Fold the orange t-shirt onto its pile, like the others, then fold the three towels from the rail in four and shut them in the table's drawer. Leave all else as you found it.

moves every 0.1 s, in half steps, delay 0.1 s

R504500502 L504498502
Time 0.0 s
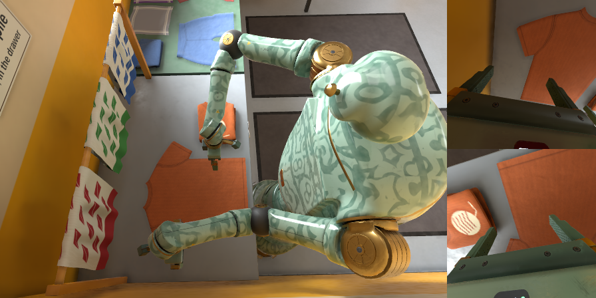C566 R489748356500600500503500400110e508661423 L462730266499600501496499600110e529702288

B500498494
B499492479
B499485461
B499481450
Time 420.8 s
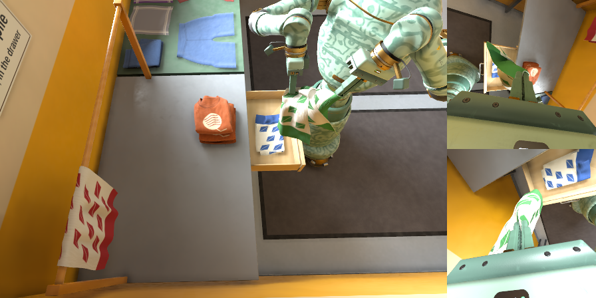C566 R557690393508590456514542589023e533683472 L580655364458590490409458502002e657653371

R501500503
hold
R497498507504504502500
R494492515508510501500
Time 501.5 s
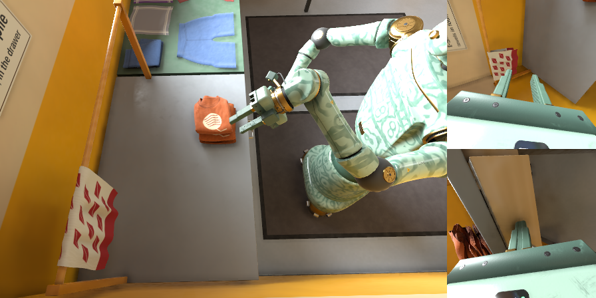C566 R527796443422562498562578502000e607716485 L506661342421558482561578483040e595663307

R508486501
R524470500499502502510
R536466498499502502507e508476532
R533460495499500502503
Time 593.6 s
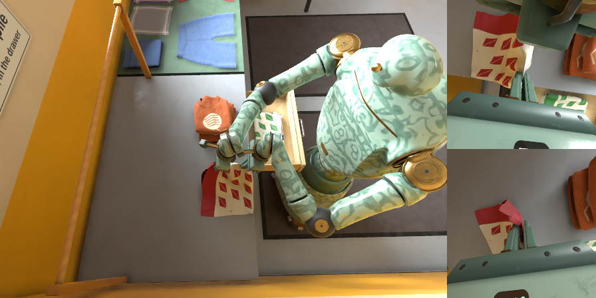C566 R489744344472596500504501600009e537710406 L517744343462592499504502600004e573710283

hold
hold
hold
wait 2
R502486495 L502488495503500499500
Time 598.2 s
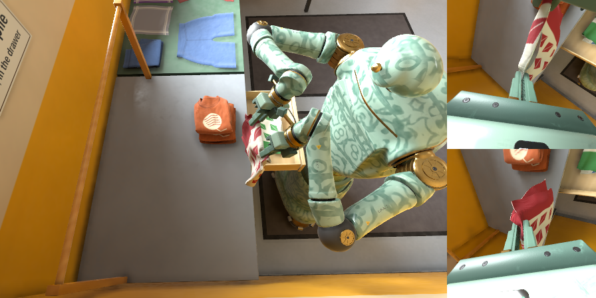C566 R522699366450585482582553523010e529673442 L530699336446584496582553523004e572680272

hold
hold
R500500500
hold
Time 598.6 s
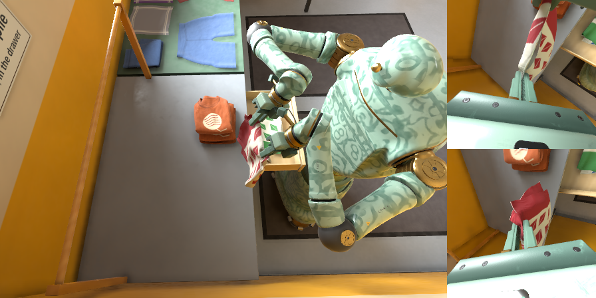C566 R522699366450585482582553523010e529673442 L530699335446584496581553524004e572680272

R503500499
hold
hold
hold
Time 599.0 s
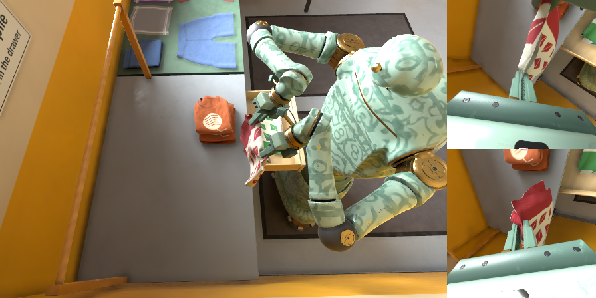C566 R522699365450585482582553523010e529673442 L530699335446584496581553524004e572680272

hold
hold
B494498495
B481496486
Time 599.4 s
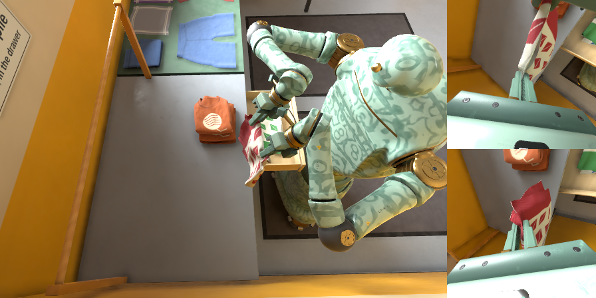C566 R522699366451585482582552523010e530673443 L530699336447584497582553523004e572680273

B467493476
B456490467
B447488460
B442488457
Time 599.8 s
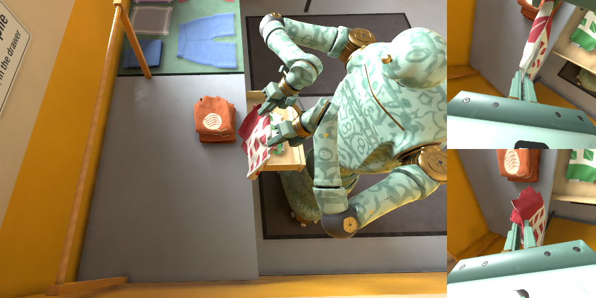C566 R536699382449585486583553516009e553672461 L541699352446584501583553517004e579680288

B441488456
B444488458
B451489463
B461491471
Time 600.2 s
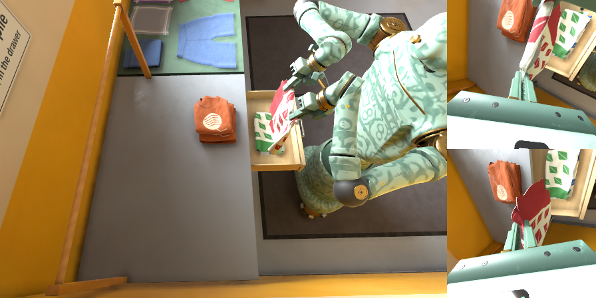C566 R561698407447585492585553505009e587673482 L562699376447584507585553506004e591680307

B474494480
B488497490
hold
hold
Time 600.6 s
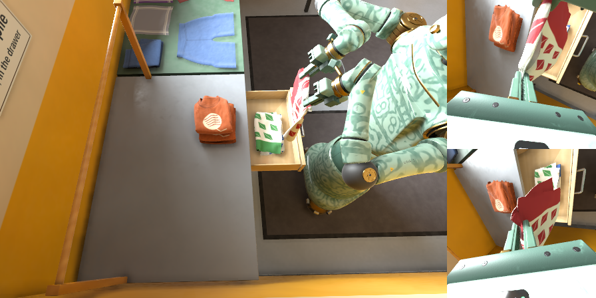C566 R571698416447585495585553501009e597673488 L571699385447584510585553502004e594680313

hold
hold
R504500502
hold
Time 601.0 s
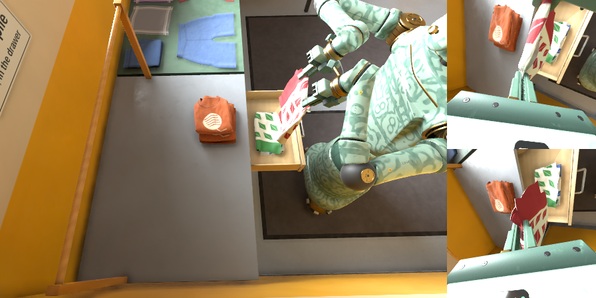C566 R570699416447585495585553501009e597673488 L571699385447584510585553502004e594680312

hold
hold
hold
hold
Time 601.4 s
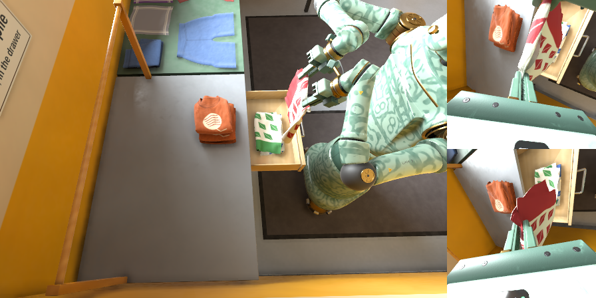C566 R570699416447585495585553501009e597673488 L570699385447584510585553502004e594680312

hold
hold
hold
hold
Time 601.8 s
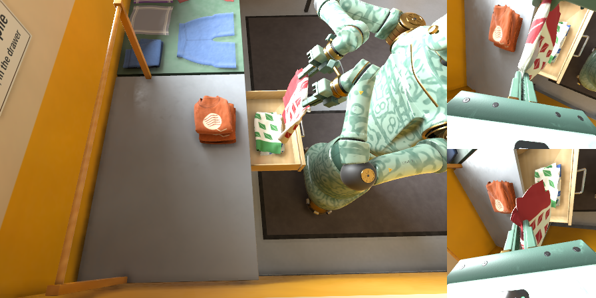C566 R570699416447585495585553501009e597673488 L570699385447584510585553502004e594680312

hold
hold
hold
hold
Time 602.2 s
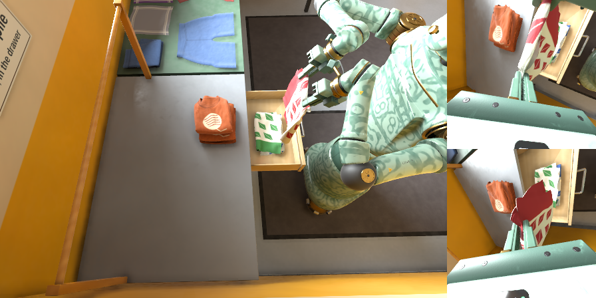C566 R570699416447585495585553501009e597673488 L570699385447584510585553502004e594680312

hold
hold
hold
hold
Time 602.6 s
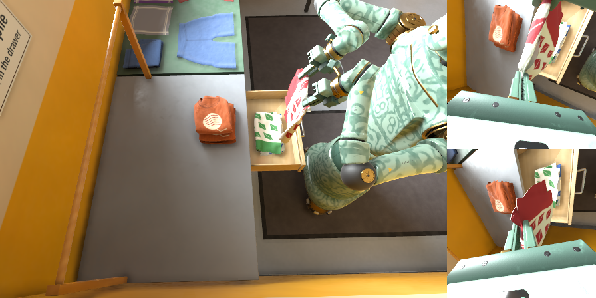C566 R570699416447585495585553501009e597673488 L570699385447584510585553502004e594680312

hold
hold
hold
hold
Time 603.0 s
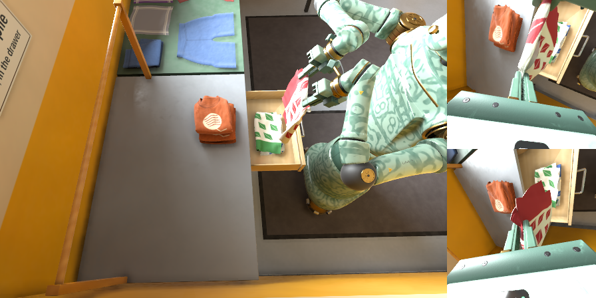C566 R570699416447585495585553501009e597673488 L570699385447584510585553502004e594680312

hold
hold
hold
hold
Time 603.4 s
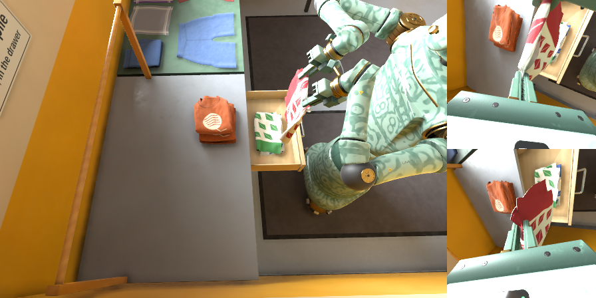C566 R570699416447585495585553501009e597673488 L570699385447584510585553502004e594680312

hold
hold
hold
hold
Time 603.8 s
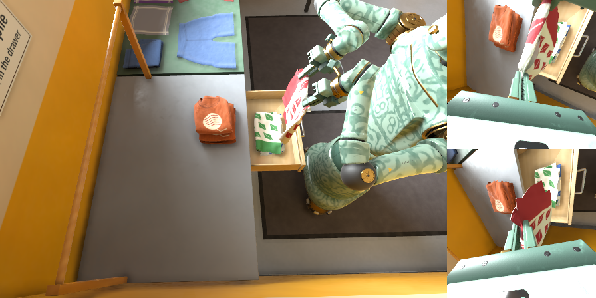C566 R570699416447585495585553501009e597673488 L570699385447584510585553502004e594680312

hold
hold
hold
hold
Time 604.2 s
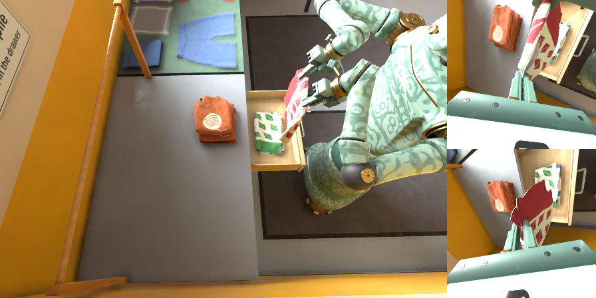C566 R570699416447585495585553501009e597673488 L570699385447584510585553502004e594680312

B502501503
B506503507
B510505511
B514507514
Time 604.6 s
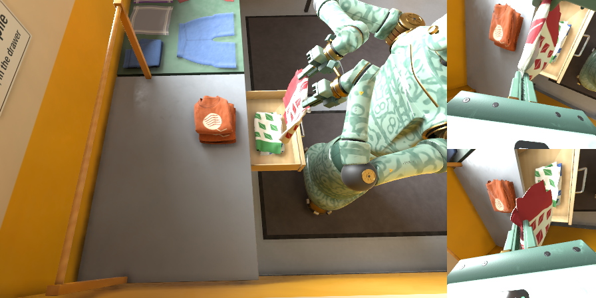C566 R569699413447585494585553502009e593673485 L569699382447584509585553503004e594680310

B517509518
B520510522
B522511524
B523512525
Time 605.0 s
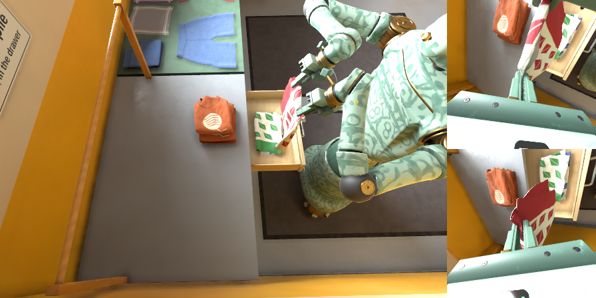C566 R560699402448585491585553507009e579673474 L562699371447584506584553508004e591680299

B523513526
B524512526
B524512526
B522512524
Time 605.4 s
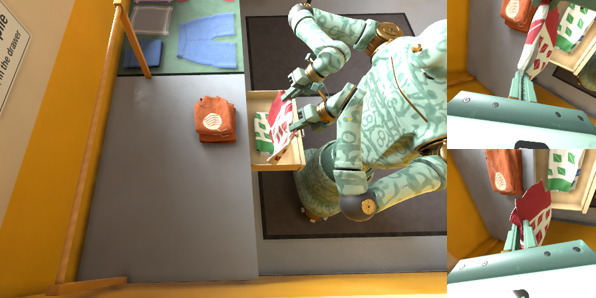C566 R550699386449585487584553514009e563673460 L554699356446584502584553515004e588680287

B520511522
B517509519
B514507516
B511505512
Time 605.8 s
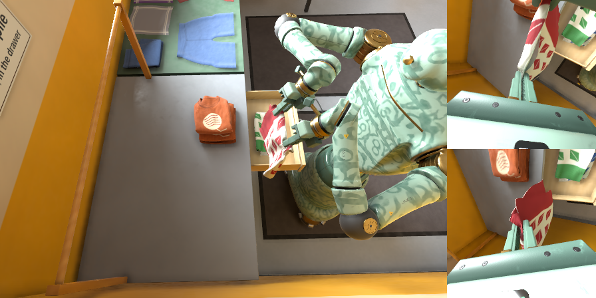C566 R541699372450585484583553519009e552673448 L548699342446584498582553520004e587680277

B507503508
hold
hold
hold
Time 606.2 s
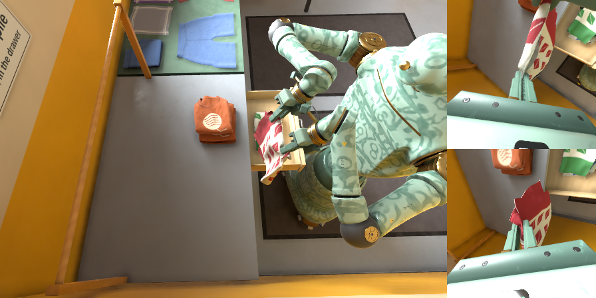C566 R540699369450585483583553521009e550673446 L547699339446584498582553521004e587680275

hold
hold
hold
hold
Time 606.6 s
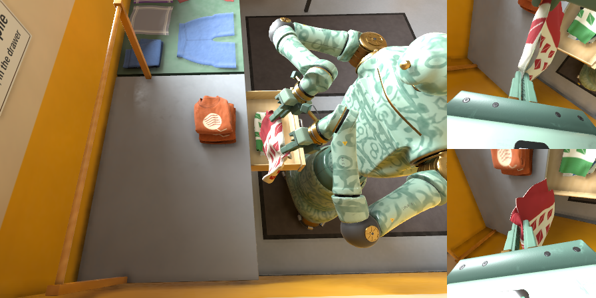C566 R540699369450585483582553521009e550673446 L547699339446584498582553521004e587680275

hold
hold
R491500490499500502500 L490502489499500502500
R479496478498502505500 L477502479498502505500
